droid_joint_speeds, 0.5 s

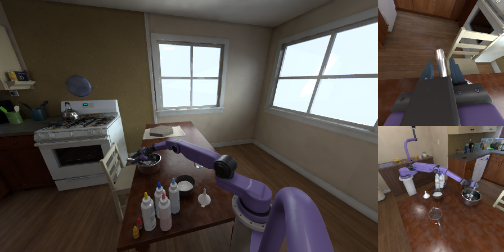R joints 6 5 87 30 74 36 -120, 828 -20 139, 74 43 -51, 65 -66 38, 42. Camera 29 461 708, 49 -80 -33, -85 -52 0

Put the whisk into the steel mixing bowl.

[-0.06, 0.11, -0.20, 0.37, 0.22, 0.00, -0.30, 0.50]
